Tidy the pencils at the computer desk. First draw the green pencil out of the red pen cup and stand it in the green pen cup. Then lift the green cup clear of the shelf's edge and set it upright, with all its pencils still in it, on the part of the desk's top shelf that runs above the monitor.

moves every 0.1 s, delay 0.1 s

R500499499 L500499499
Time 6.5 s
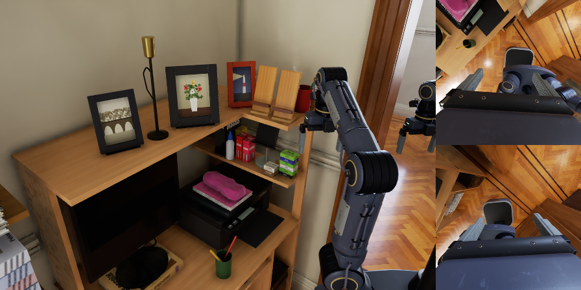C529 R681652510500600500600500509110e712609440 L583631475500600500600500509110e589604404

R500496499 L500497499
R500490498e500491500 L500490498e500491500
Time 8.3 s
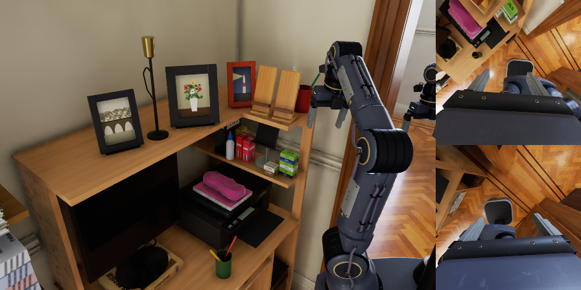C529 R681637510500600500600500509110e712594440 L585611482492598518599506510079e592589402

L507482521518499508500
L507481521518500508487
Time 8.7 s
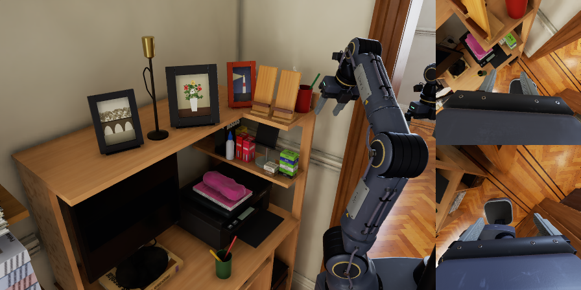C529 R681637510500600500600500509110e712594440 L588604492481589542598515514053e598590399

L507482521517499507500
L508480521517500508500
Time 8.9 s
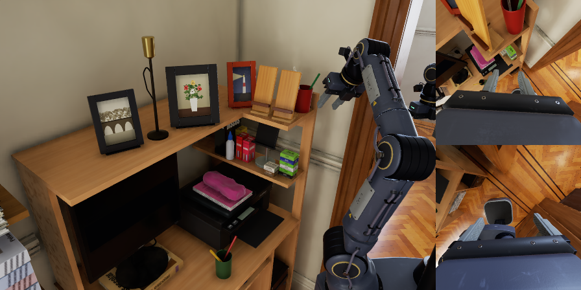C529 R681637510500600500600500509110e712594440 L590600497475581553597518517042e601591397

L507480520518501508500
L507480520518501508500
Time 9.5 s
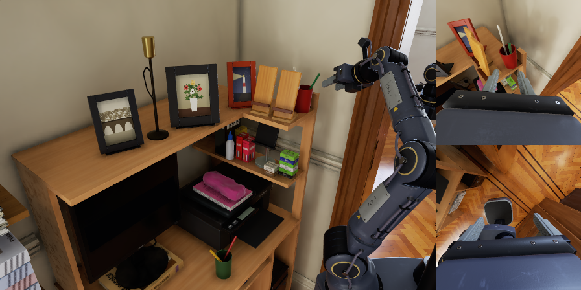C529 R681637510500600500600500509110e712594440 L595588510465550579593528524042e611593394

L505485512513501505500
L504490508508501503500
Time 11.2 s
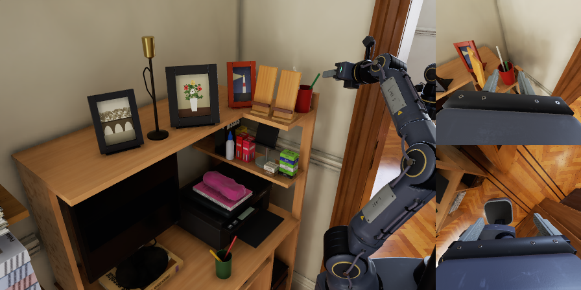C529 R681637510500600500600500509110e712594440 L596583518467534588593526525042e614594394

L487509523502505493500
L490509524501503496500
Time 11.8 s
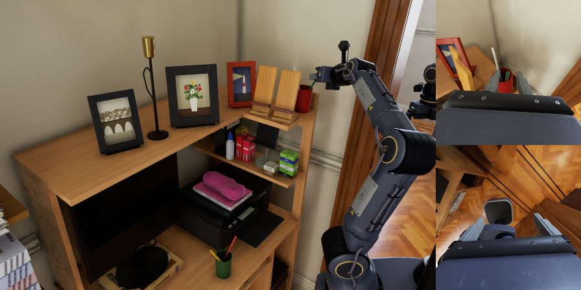C529 R681637510500600500600500509110e712594440 L589589533477535591597516519036e605591404

L497502508
hold
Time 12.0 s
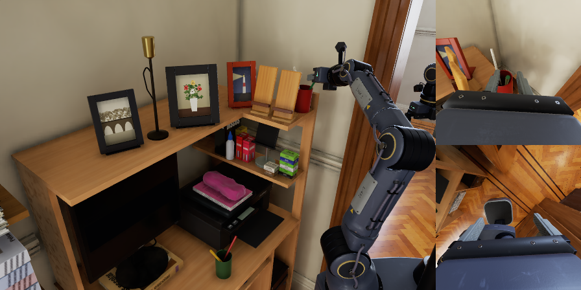C529 R681637510500600500600500509110e712594440 L588590536476534591597516519036e606591407

hold
L500500498500500500464
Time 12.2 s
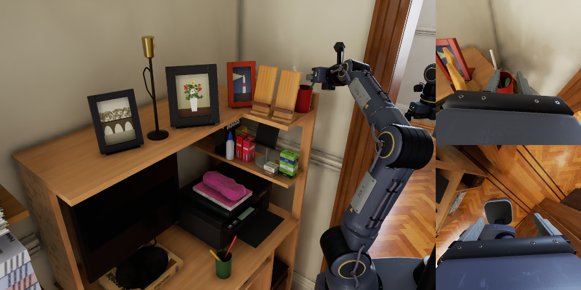C529 R681637510500600500600500509110e712594440 L588591537477534591597516519036e606591408

hold
hold
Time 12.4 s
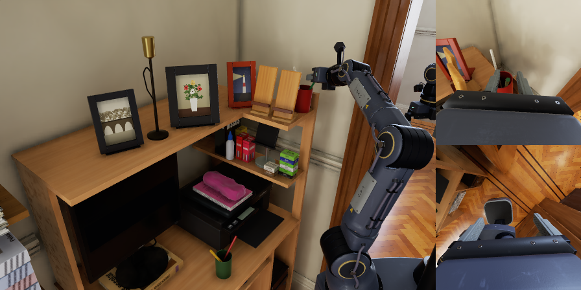C529 R681637510500600500600500509110e712594440 L588591537477534591597516519036e606591408

L499499498
hold
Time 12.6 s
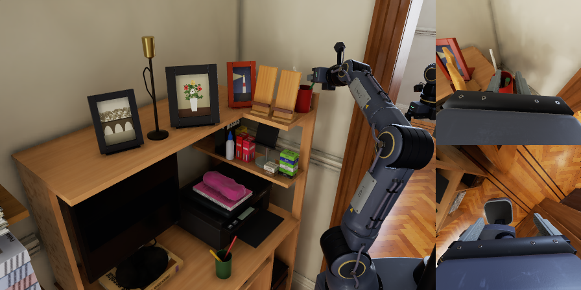C529 R681637510500600500600500509110e712594440 L588591537477534591597516519024e606591408

hold
hold
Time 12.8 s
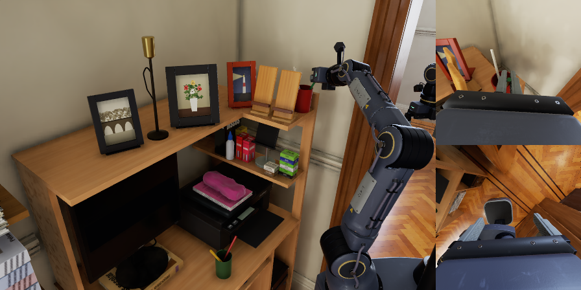C529 R681637510500600500600500509110e712594440 L588591537476534591597516519007e606591408

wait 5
L501499499
hold
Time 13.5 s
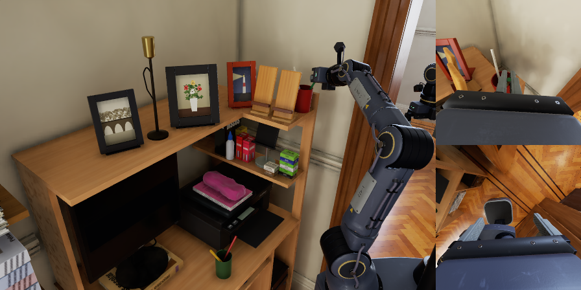C529 R681637510500600500600500509110e712594440 L588591537476534591597516519006e606591408

hold
hold
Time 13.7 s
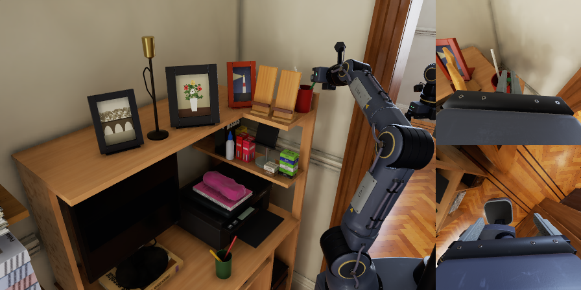C529 R681637510500600500600500509110e712594440 L588591537476534591597516519006e606591408

L501490494
L504480490
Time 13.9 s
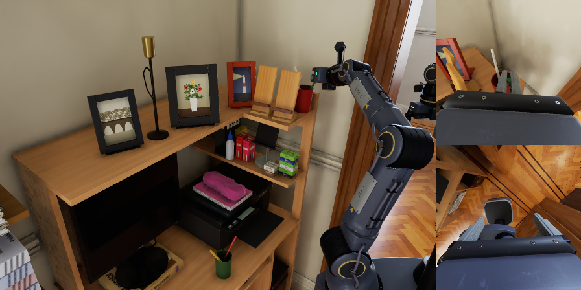C529 R681637510500600500600500509110e712594440 L588591537476534591597516519006e606591408

L506470485
L508463483
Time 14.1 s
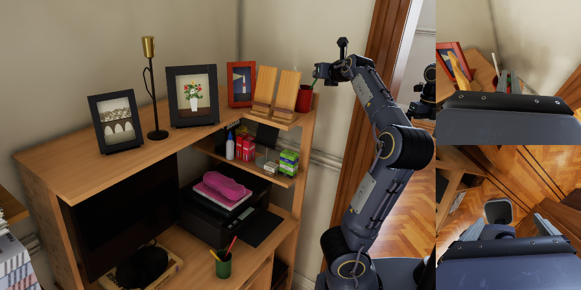C529 R681637510500600500600500509110e712594440 L589585535477534591597516519006e605590407

L509460482500501500500
L508461483
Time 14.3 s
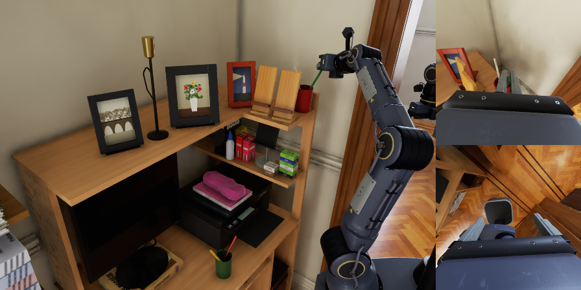C529 R681637510500600500600500509110e712594440 L591577531477534591597516519006e605590407

L506468485
L504478489
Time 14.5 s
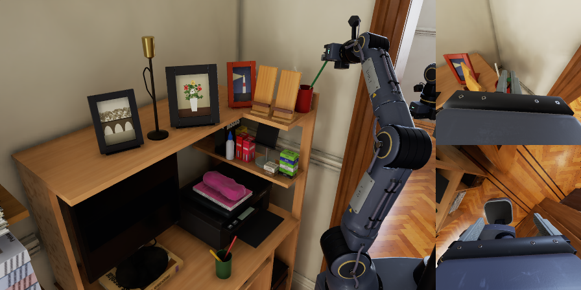C529 R681637510500600500600500509110e712594440 L593569528477535591597516518006e604590407

L503487494
L501495497
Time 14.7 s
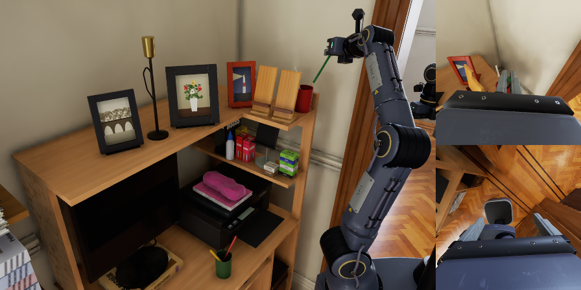C529 R681637510500600500600500509110e712594440 L594565526477534591597516518006e604590408

L500499498501500500500
L499499498
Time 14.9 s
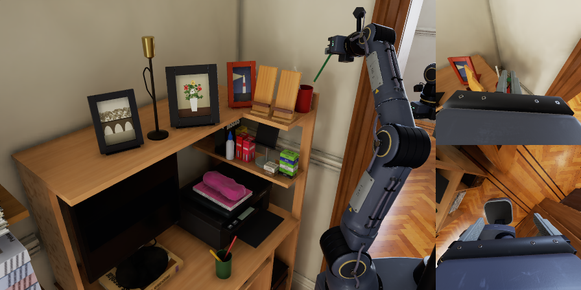C529 R681637510500600500600500509110e712594440 L594565526477534591597516518006e605590409

hold
hold
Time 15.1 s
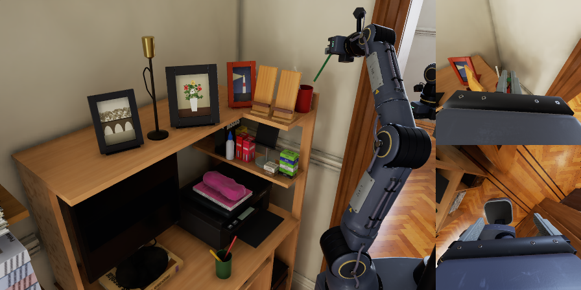C529 R681637510500600500600500509110e712594440 L594565526477534591597516518006e605590408

hold
L500506491499499499500
L499513481498498498500
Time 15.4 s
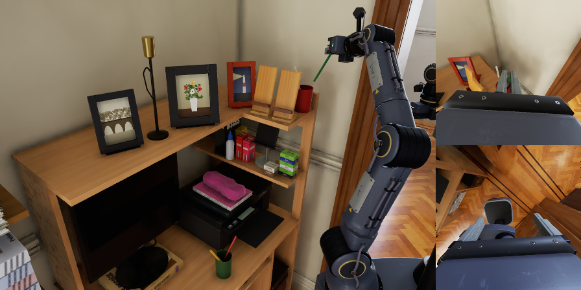C529 R681637510500600500600500509110e712594440 L594565526477534591597516518006e605590408

L497523470496497497500
L494531465495496497500
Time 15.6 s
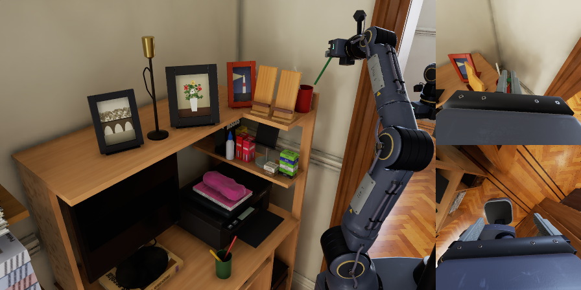C529 R681637510500600500600500509110e712594440 L594567524477535591597515519006e604591404

L489537464494495496500
L483541465494494496500
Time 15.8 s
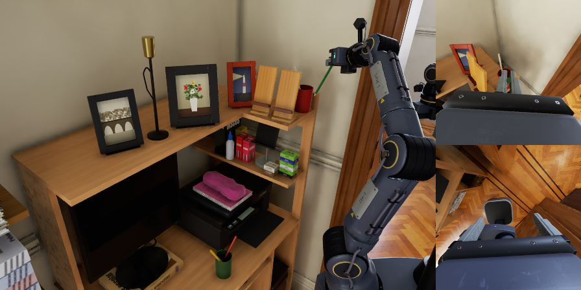C529 R681637510500600500600500509110e712594440 L593574515475539589597513521006e604591396

L477543469494494496500
L474542472494494496500
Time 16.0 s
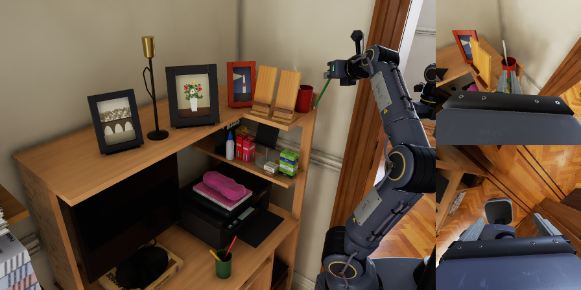C529 R681637510500600500600500509110e712594440 L591580510474542587597511524006e604593388

L471542475493494496500
L469542478494494496500
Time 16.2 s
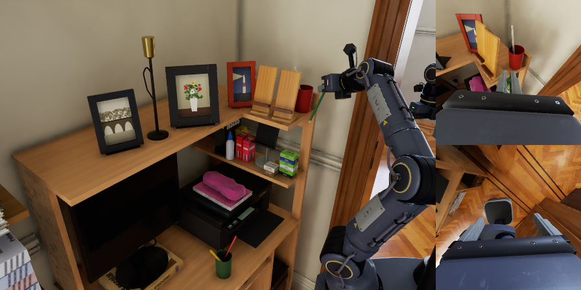C529 R681637510500600500600500509110e712594440 L586590504472546584596510527006e603595381

L467543479494494496500
L467541481494494496500
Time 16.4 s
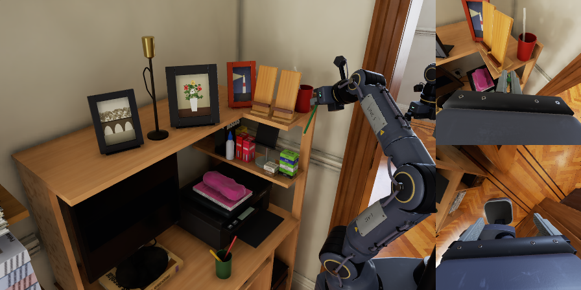C529 R681637510500600500600500509110e712594440 L578601498469552580595508532006e603597377

L466540482494494496500
L465540483494495496500
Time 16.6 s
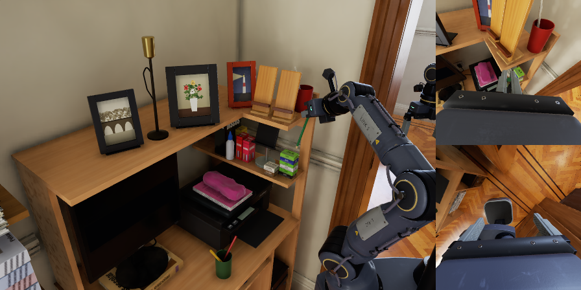C529 R681637510500600500600500509110e712594440 L573608495468555577594506534006e602598374

L464541483494495496500
L464541483494494496500
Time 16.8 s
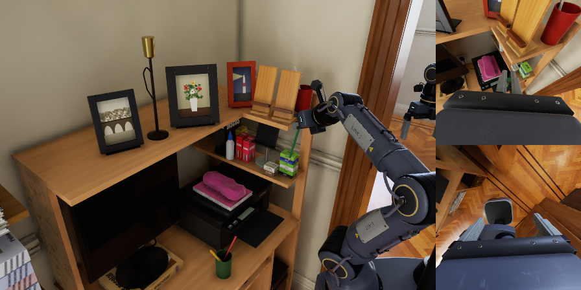C529 R681637510500600500600500509110e712594440 L566617491467559573592505538006e601599373

L465540483495494497500
L465540484495494497500
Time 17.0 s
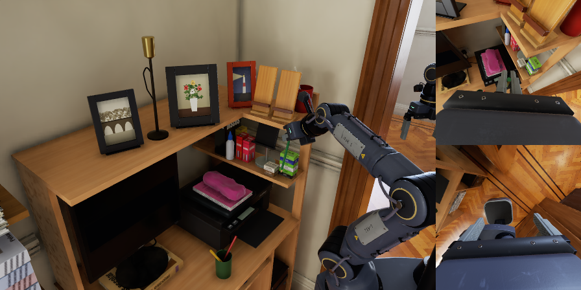C529 R681637510500600500600500509110e712594440 L558626488466563569591504541006e600599372

L465539484495494496500
L464540483494493496500
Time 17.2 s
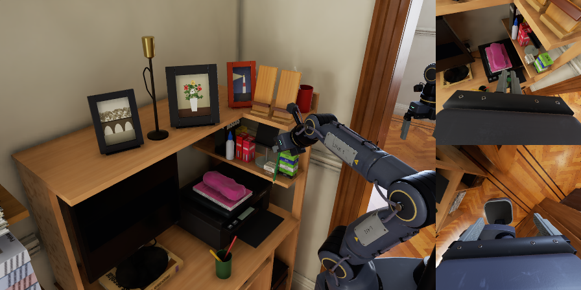C529 R681637510500600500600500509110e712594440 L549636483465567565589503545006e599598373

L465539484494494497500
L465540484495494497500
